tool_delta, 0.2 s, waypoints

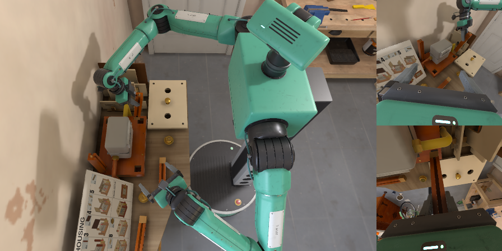R -195 1022 630, 48 87 6, -7 -3 100, 31. L -79 912 242, -57 53 63, 74 0 67, 110. Base. Camera 1283, 4 90 44, 100 -5 0

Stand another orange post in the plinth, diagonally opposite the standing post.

R518505500495498509469 L500500500 B500500500
